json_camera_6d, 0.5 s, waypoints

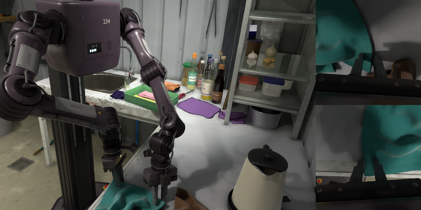R -146 291 932, 13 95 28, -22 31 -93, 22. L 5 333 857, -4 98 20, 88 -6 48, 22. Camera 676, 5 -91 -42
{"right": {"position": [-0.146, 0.291, 0.932], "rotation": [0.966, -0.062, -0.252, -0.223, 0.305, -0.926], "gripper": 0.022}, "left": {"position": [0.005, 0.333, 0.857], "rotation": [-0.482, -0.193, 0.855, 0.875, -0.064, 0.479], "gripper": 0.022}}

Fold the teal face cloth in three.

{"right": {"position": [-0.146, 0.291, 0.932], "rotation": [0.966, -0.061, -0.252, -0.222, 0.306, -0.926], "gripper": 0.014}, "left": {"position": [0.005, 0.334, 0.856], "rotation": [-0.482, -0.187, 0.856, 0.875, -0.059, 0.480], "gripper": 0.016}}
